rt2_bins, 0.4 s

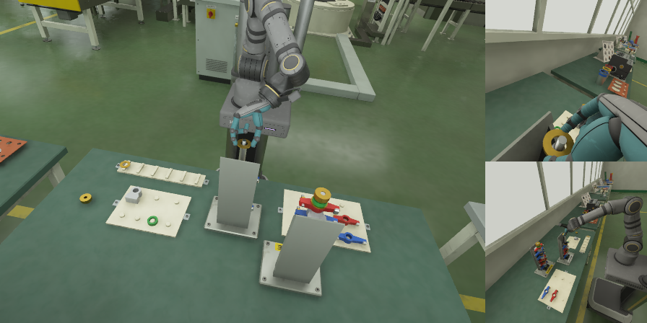R 548 47 313, 47 6 -88, 17 -98 2, 20, tips 13 17 104, 13 62 105, 6 37 57. Base. Camera 1080 92 721, -75 -6 -66, -17 98 10

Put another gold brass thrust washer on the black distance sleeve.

0 126 128 122 128 128 128 240 128 128 128 128 128 128 128 128 128 128 128 128
